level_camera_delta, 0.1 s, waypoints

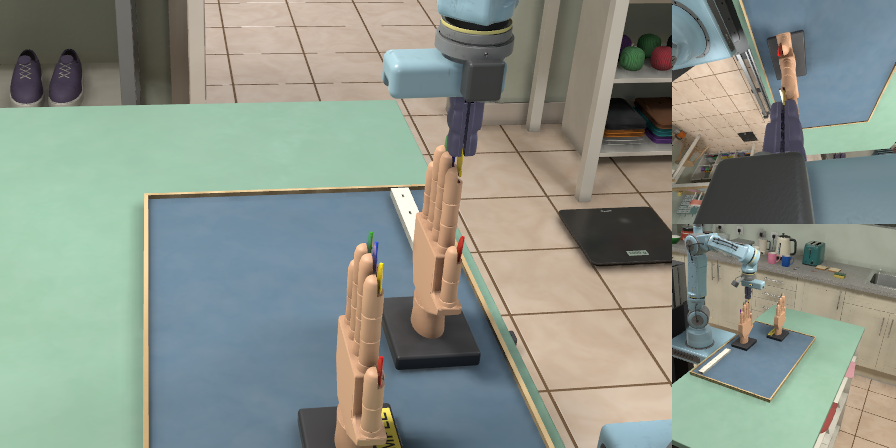R 138 428 884, 0 100 0, -98 0 -18, 1. Camera 688, 2 51 86, 100 -5 0

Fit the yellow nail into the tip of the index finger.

R500507500500501500499
